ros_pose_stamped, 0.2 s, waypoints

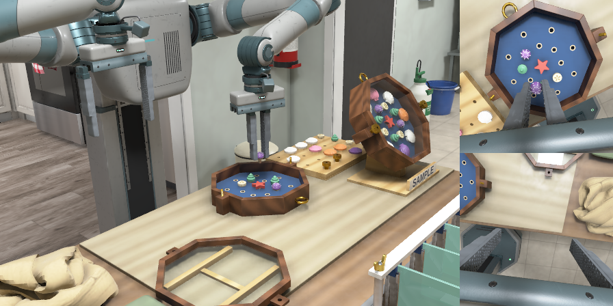R 463 -381 266, 0 0 -100, 0 -100 0, 128. L 537 -36 110, 0 1 -100, -37 -93 -1, 21. Base. Camera 1359 -962 566, -66 66 -34, 72 69 -5
right_pose: {position: {x: 0.4632, y: -0.3808, z: 0.2661}, orientation: {x: 1.000, y: 0.000, z: -0.001, w: 0.000}}
right_gripper: {position: 0.1280}
left_pose: {position: {x: 0.5374, y: -0.0356, z: 0.1101}, orientation: {x: -0.982, y: 0.190, z: 0.001, w: 0.004}}
left_gripper: {position: 0.0207}
base: {forward: 0.0000, left: 0.0000, turn_left: 0.000}

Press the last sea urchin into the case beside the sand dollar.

right_pose: {position: {x: 0.4632, y: -0.3810, z: 0.2658}, orientation: {x: 1.000, y: 0.000, z: -0.001, w: 0.000}}
left_pose: {position: {x: 0.5363, y: -0.0916, z: 0.0908}, orientation: {x: -0.982, y: 0.190, z: -0.002, w: 0.001}}
left_gripper: {position: 0.0108}
base: {forward: -0.0001, left: -0.0002, turn_left: 0.000}
